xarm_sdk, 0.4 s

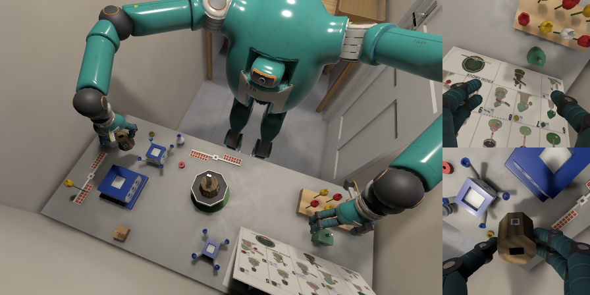R 495 -410 163, -10 -10 -99, 69 -72 0, 42, tips 0 -30 145, 12 30 147, -12 29 147. L 563 304 229, 19 2 -98, -24 97 -3, 94, tips 0 56 145, 12 -55 147, -12 -55 147. Base. Camera 737 25 832, -44 -13 -89, -34 94 3
right.set_servo_cartesian([495.4, -410.0, 163.4, 180.0, 8.4, 43.8])
right.set_gripper_position(285)
right.move_thumb(0.0, -29.7, 145.5)
right.move_index(11.5, 30.2, 146.7)
right.move_middle(-11.5, 29.0, 146.8)
left.set_servo_cartesian([563.3, 303.9, 228.7, -178.3, 10.9, -165.8])
left.set_gripper_position(632)
left.move_thumb(0.0, 56.1, 145.3)
left.move_index(11.5, -54.9, 146.6)
left.move_middle(-11.5, -54.6, 146.6)
base.move(0.0, 0.0, 0.0)

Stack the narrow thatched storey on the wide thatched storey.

right.set_servo_cartesian([493.2, -303.7, 210.0, 180.3, 8.6, 25.3])
right.set_gripper_position(187)
right.move_thumb(0.0, -14.5, 140.6)
right.move_index(11.5, 16.5, 143.7)
right.move_middle(-11.5, 16.6, 144.0)
left.set_servo_cartesian([563.1, 304.3, 228.6, -178.3, 10.9, -165.8])
left.set_gripper_position(639)
left.move_thumb(0.0, 56.3, 145.2)
left.move_index(11.5, -55.2, 146.5)
